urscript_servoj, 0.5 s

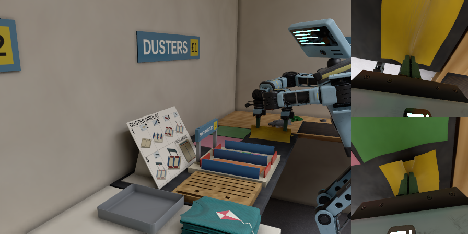R joints 117 26 -106 93 -90 74 -112, 519 -117 59, 0 0 -100, -4 -100 0, 2. L joints 104 -5 -95 97 79 -88 101, 347 -112 60, 0 0 -100, -2 -100 0, 2. Torso joints 419. Base. Camera 102 1850 551, 45 -87 -21, -89 -46 -1
servoj([2.0350, 0.4624, -1.8528, 1.6183, -1.5637, 1.2975, -1.9528]) # right
rq_move(250) # right
servoj([1.8210, -0.0830, -1.6496, 1.6878, 1.3758, -1.5286, 1.7641]) # left
rq_move(250) # left
set_torso([0.419])
set_base([0.000, 0.000, 0.0000])

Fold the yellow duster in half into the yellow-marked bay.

servoj([2.1172, 0.4744, -1.7917, 1.6280, -1.4850, 1.3942, -1.9692]) # right
rq_move(255) # right
servoj([1.8989, -0.0850, -1.5441, 1.7015, 1.4676, -1.6186, 1.7644]) # left
rq_move(255) # left
